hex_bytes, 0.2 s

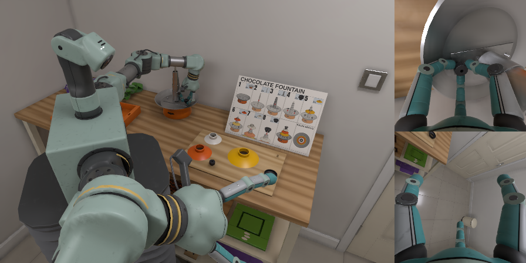R 73 373 269, 69 57 44, 70 -36 -62, 142, tips 0 -82 147, 71 41 147, -71 41 147. L -57 726 1283, -23 97 10, -97 -23 -4, 21, tips 0 19 146, 16 -10 145, -15 -8 143. Camera 820, 0 59 81, 100 0 0

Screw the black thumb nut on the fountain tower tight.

8008008008008008000008008008008008008008008008007FB8077FC80D804402D8680082A80F8307DF8157D97ED80D
